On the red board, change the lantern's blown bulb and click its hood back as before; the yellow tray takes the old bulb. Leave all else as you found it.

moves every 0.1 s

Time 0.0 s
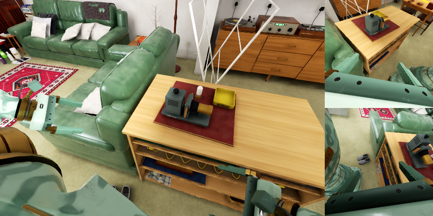C545 R538608278446566552533460586110e614590198 L430602336573561532534508406110e393593250 E532545

hold
B501500503
B505499511
R500500500 B511498522
B517498534
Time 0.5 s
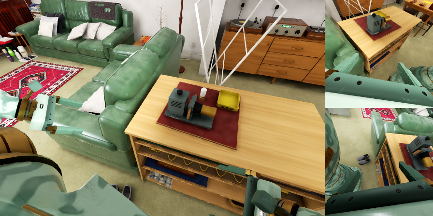C545 R538608278446566552533460586110e613590196 L430602336573561532534508407110e393593251 E532545

B521498544
B525497553
B529497562
B532497568
B535496572
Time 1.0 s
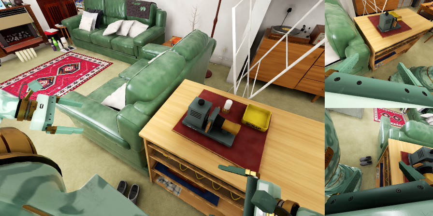C545 R538608278446566552533460586110e612590193 L430602336573561532534508407110e392593252 E532545

B537496576
B537497578
B537497578
L499500500 B535496575
B534496572
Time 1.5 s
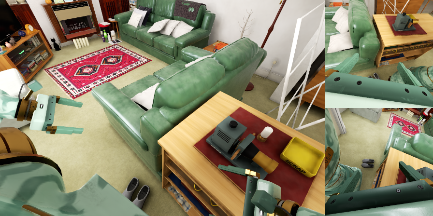C545 R538608278446566552533460586110e614590198 L430602336573561532534508407110e393593250 E532545

B532497566
B529497559
B524497551
B519498541
B514498531
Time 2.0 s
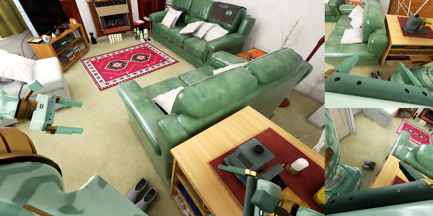C545 R538609278446566552533460586110e613590196 L430602336573561532534508406110e393593251 E532545

B509499519
hold
hold
hold
hold
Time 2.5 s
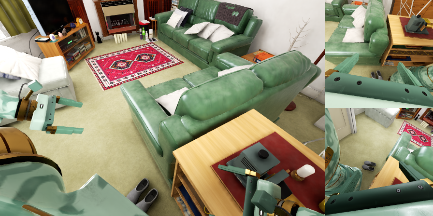C545 R538608278446566552533460586110e614590198 L430602336573561532534508406110e393593250 E532545

hold
hold
hold
E498500
E484500
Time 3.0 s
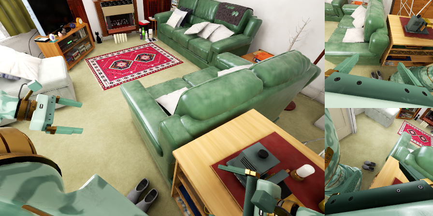C545 R538608279445566551532460586110e614590198 L429602335572561533535508407110e393593250 E532545

E457501
E423502
E390503
E366503
E354504
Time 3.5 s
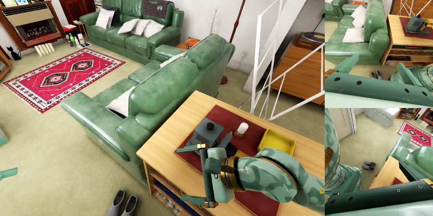C546 R515608289430566526496460592110e617590245 L393601298554561558569508428110e393593205 E509546

E355504
E368503
E394502
E429501
hold
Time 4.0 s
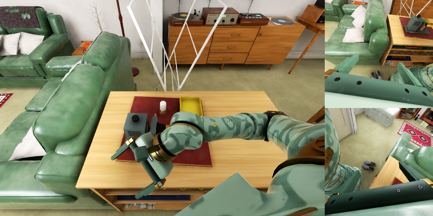C547 R475608285429566476440460569110e582590314 L374601216505561579599508487110e432592143 E470547

hold
hold
hold
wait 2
R500500500500500500478 L501500501500500500488
R500499502500501499500 L503500506
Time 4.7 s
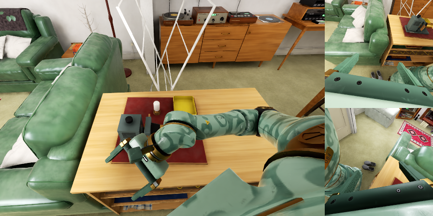C547 R473608284430566474437460567098e579590317 L374601212503561579599508490108e435592141 E468547

R501499504499502498468 L507501514500501500478
R501498507499503497500 L513503528499503501500
R502498511498504496478 L519503540498504501488
R503497516498506494500 L524504549498504501500e490513516
R504497520497509492478 L527504552498504501488e487514519
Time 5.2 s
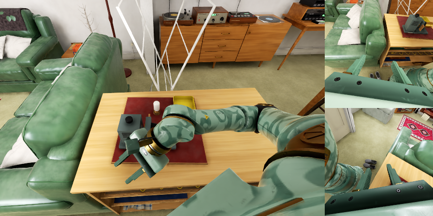C547 R474607288433570476439466572044e578588319 L382603228506563578598509485074e432596146 E468547

R504497524496511490500 L530504554497504501500e483513521
R505497528496513490478 L531503554497505502488e477510523
R506497530496515490500 L531503554497505502500e473509526
R506498531496516491500 L532503552496505501500e470508531
R506499532497516492500 L532502552496505501500e468507537
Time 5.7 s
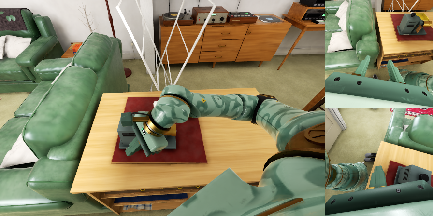C547 R477605303441579486455481587000e577583323 L398605256511568573597510476050e420602159 E468547

R507500532497517493500 L533502551496505501500e467506544
R508501531497517494500 L534501551495505501500e465503548
R508502531497517495500 L535501551495505501500e459492551
R508503531497517497500 L536501549495505501500e457483553
R508504531497518499500 L536501548494505501500e462480559
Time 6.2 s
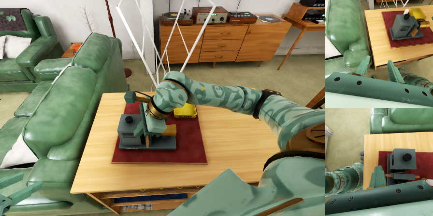C547 R481606320447584498482491598000e579580324 L417606284516574565594510466050e400600185 E468547

R509505530497518500500 L537500548494505501500e470478566
R509505530497517501500 L538500548494505501500e478476569
R509506528497516502500 L538500546494505501500e486473570
R509507526498516503500 L539499546493506501500e494469570
R507506523498514504500 L540498545493506501500e502465569
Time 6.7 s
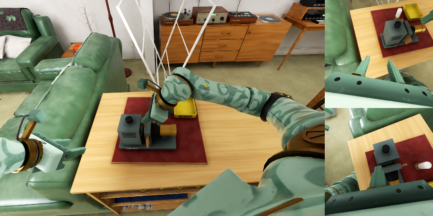C547 R486609335446583510513497599000e585580321 L437607308520582554590507457050e390587221 E468547

R506505519499511504500 L541498545493506501500e509461567
R505505514499508503500 L541498545492506501500e519465564
R504505510499506502500 L540497543492505501500
R502504506 L538496538493505501500
R501505501 L535496533494505501500
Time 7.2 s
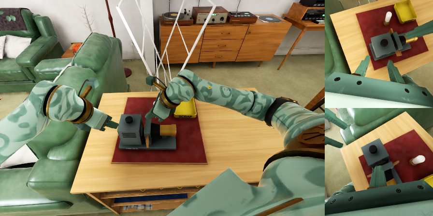C547 R488612342443581516527500596000e588582318 L458606331523589540585502447050e402571253 E468547

R500505499 L525499524496503500500
R500506499 L515503515498502500500
R500505499 L507506508499501500500
R500504499 L504507504
L502505501
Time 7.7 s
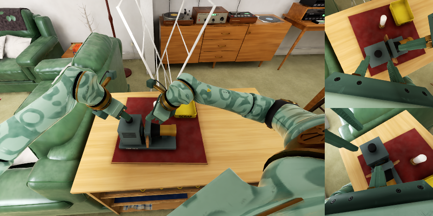C547 R488615342444581516527500596000e588583317 L466608339523591535583500444050e412569261 E468547

hold
hold
hold
hold
R499502500 L501504502
R497506501 L501509504
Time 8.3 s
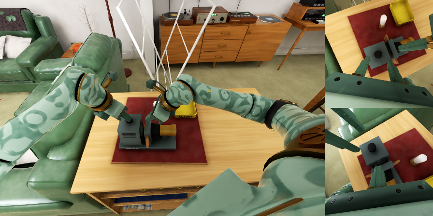C547 R487616343443581516527500596000e588583317 L466610339523591535583500444050e412570261 E468547

R495513503 L502517506
R494518505500501501500 L504523509500500499500
R494518505 L505524509
R496516504 L504520508
R498513501 L504515506
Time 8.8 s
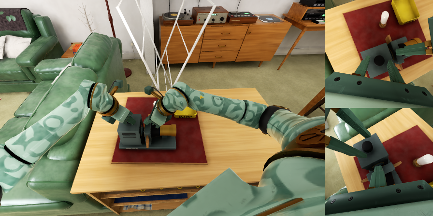C547 R485625345443580516528500596000e585587315 L468621344524591535583499444050e418574262 E468547

R499509500 L503511504500499500460
R500506499 L502505501500499500460
R500508499 L500501500501500500460
L500500500500500500490
L500500500500500501490
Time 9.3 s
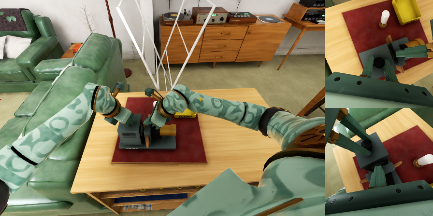C547 R485626345442580517528499596000e585588315 L469623345524591535583499445029e420575263 E468547

L500500500500500501490
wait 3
R500510499
R500511499 L500499500
L500495500
L500489500500500500500
L499481500
R500510499 L499477501
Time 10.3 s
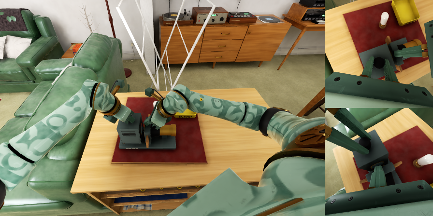C547 R485626346442579517528499596000e585588315 L469620345524591535583500445029e419573263 E468547

R500504499 L499467501500499500500
R500497499497502498500 L499458501500498499500
R501491499491511498500 L495456501
R501486499485521498515 L489461500500499500500
R502488499479531497500 L473474500500498500500
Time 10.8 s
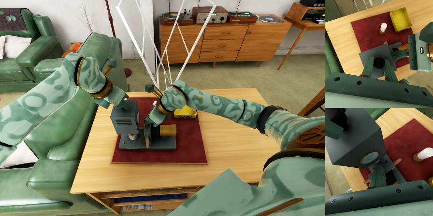C547 R485623345446583516542510590006e583588316 L466600345523591535584499446029e414562265 E468547

R502491499475538495524 L456485502
R499493499474543495500e481492515 L445493504500498500500
R496493499476545495515e483480522 L442498503500497500500
R495494499478546494500e481475525 L441500503500497501500
R492496500479547494500e477478522 L442499503501497501500
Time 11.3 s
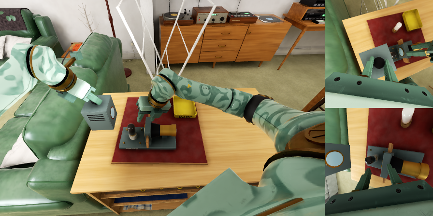C547 R484619344463592511591533524045e574582324 L439596346522591536587499450029e403558259 E468547

R489497500481548494500e473478520 L446499503
R487497499483548493500e471479517 L452499502500498500500
R486497499485549493500e468480515 L466499501
R484498499487550493500e467483512 L479499500
R484499500489551492500e465483509 L491499500
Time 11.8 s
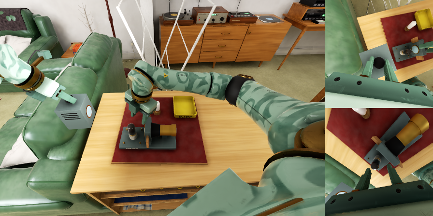C547 R477618345482598506574518436045e558572333 L417596348521591537588499453029e399556256 E468547

R484499499490551492500e465483507
R484500499493551492500e466485504
R485502499495551492500
R488504500497549494500
R493508499498543497500
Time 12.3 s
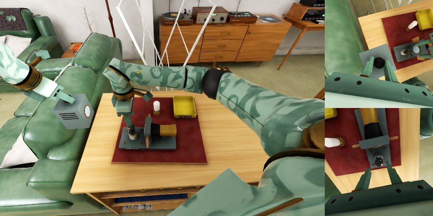C547 R469619345498600501493501400045e541567334 L417596348521591537588499453029e399556256 E468547

R497510499499530499500
R500510499500517499500
R500509499500507500500
R500509499
R500506500
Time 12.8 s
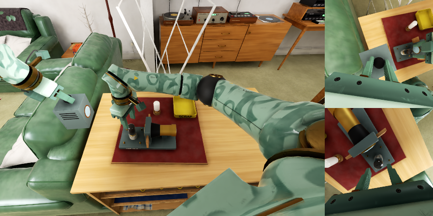C547 R468624345500600499463499407045e539572332 L417596348521591537588499453029e399556256 E468547

R501502500501500500500
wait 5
R500499499 L501499499
hold
hold
hold
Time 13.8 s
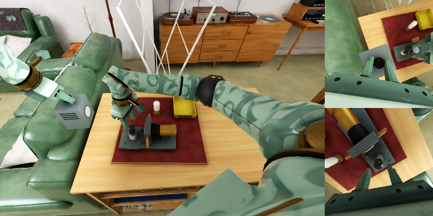C547 R468625345500600500463500407045e539572332 L417596348521591537588499453029e399556256 E468547

R500504500
R500509500
R500516500
R499521501
R499522501500500500500
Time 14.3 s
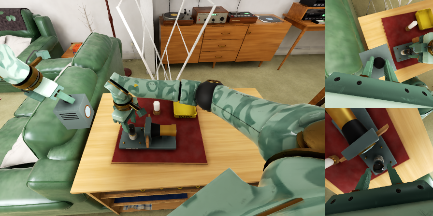C547 R468633345500600500463500407045e538575330 L417596348521591537588499453029e399556256 E468547

R500521500
R501516499
R501512499
R500506499
hold
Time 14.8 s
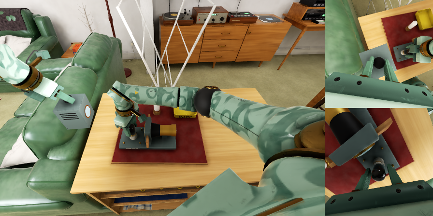C547 R468640345500600500463500407045e538579328 L417596348521591537588499453029e399556256 E468547

hold
R501499500500500500482
hold
hold
R500499499
R500499499500496500500
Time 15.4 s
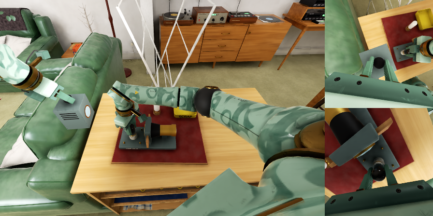C547 R468639345500600500463500407031e538579328 L417596348521591537588499453029e399556256 E468547

R500499499500477500500
R500499499499456500500e500484508
R500499499499444500500
R501499500499443500500
R501499500499443500500
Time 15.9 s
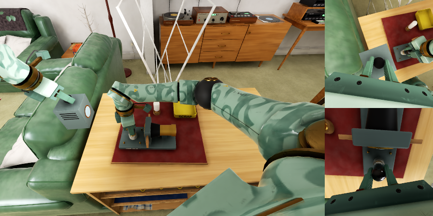C547 R468639345500600500536500407031e537573331 L417596348521591537588499453029e399556256 E468547

R501499500499443500500
R501499500499443500500
R500499500499443500500
R500499501499443500500
R500499501499443500500
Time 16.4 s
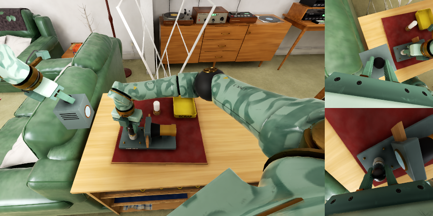C547 R468639345499600500599501484031e537567334 L417596348521591537588499453029e399556256 E468547

R500499501499443500500
R500500501500443500500
R500500501500443500500
R500500501500443500500
R500500501499443500500e497495501
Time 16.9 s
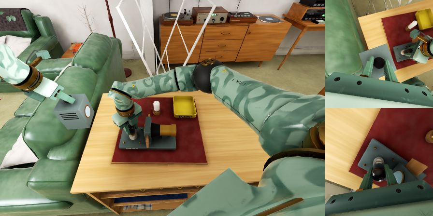C547 R468639345500600500564500577031e535561335 L417596348521591537588499453029e399556256 E468547

R500500501499443500500
R500500501499443500500
R500500500499443500500
R500500500499443500500
R500500500499443500500
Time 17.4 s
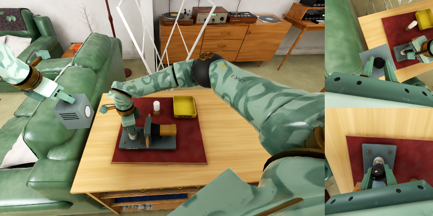C547 R468639345500600500465500594031e534557336 L417596348521591537588499453029e399556256 E468547

R500500500499443500500
R500500500498442500500
R500500500498443500500
R500500500498443499500
R501500500499443499500
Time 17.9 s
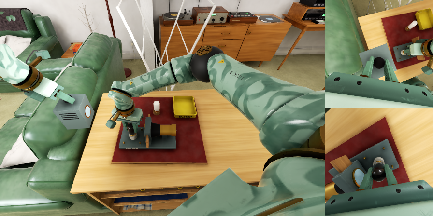C547 R468639345499600500401499517031e532553336 L417596348521591537588499453029e399556256 E468547

R501500500499447499500
R501500500499466499500
hold
hold
hold
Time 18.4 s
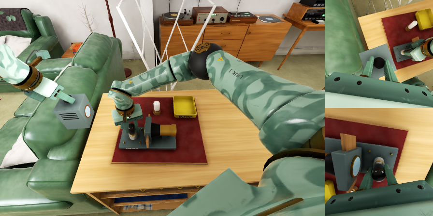C547 R468638345499600500406499467031e531551336 L417596348521591537588499453029e399556256 E468547

R501500500500500499511
hold
hold
hold
R500499499500513500500
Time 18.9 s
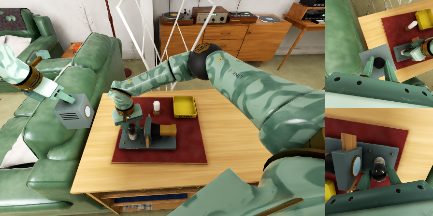C547 R468639345500600500405500468042e531551336 L417596348521591537588499453029e399556256 E468547

R500499499501535500500
R501500499501551500500
R500500499501556500500
R500499500501557500500e505510500
R500499500501557500500
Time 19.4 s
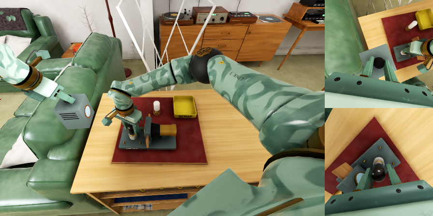C547 R468638345500600500418500558042e532554336 L417596348521591537588499453029e399556256 E468547

R501500499501557500500
R500499499501557500500
R500499499501557500500
R500499500501557500500
R500500499501557500500
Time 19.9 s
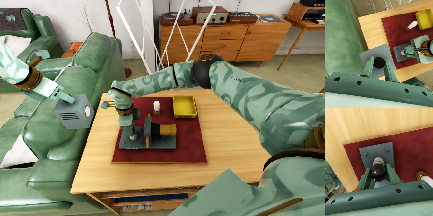C547 R468638345500600500508500600042e534558335 L417596348521591537588499453029e399556256 E468547

R500500499501557500500
R501500499501557500500
R500499500501557500500
R500499499501557500500
R500499499501558500500
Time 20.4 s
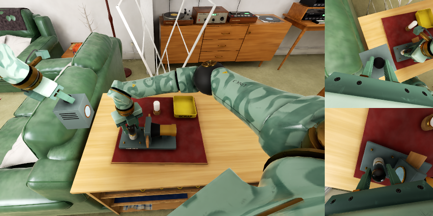C547 R468638345500600500591500543042e536563335 L417596348521591537588499453029e399556256 E468547

R500500499500557500500
R500500499500557500500
R500500499501557499500
R500499500501557499500
R500499499501556500500
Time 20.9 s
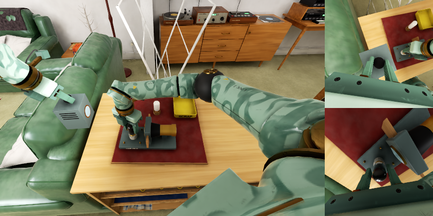C547 R468638345500600500582500443042e537568333 L417596348521591537588499453029e399556256 E468547

R501500499501556500500
R500500499500557500500
R500500499500557500500
R500499499500557499500e500507496
R500499499501557499500
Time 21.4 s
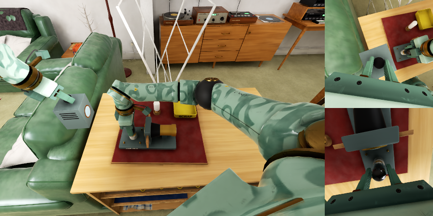C547 R468638345500600500503500400042e538574331 L417596348521591537588499453029e399556256 E468547

R500500499501545500500
R501500500500522500500
R501499500500506500500
hold
R500499499500499500486
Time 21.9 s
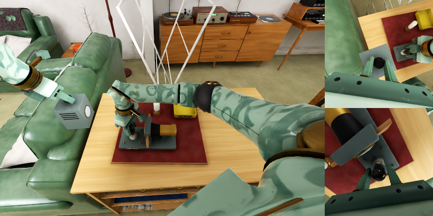C547 R468639345500600500463500407037e538576330 L417596348521591537588499453029e399556256 E468547

hold
R500500499500500500500
hold
R500500499500487500496
R500500499500465500500
R500500500499449500500
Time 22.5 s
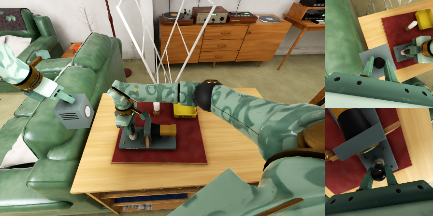C547 R468638345500600500485500401031e537575330 L417596348521591537588499453029e399556256 E468547

R500500500499444500500
R501500500499443501500
R501500500499443500500
R501500500499443500500
R500500500499443500500
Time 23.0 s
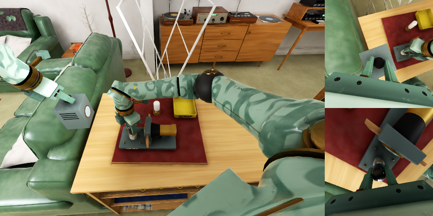C547 R468638345500600500570501429031e537568333 L417596348521591537588499453029e399556256 E468547

R500500501499443500500
R500500501499443500500
R500500501499443500500
R500500501499442499500
R500500501499443499500 L500499500
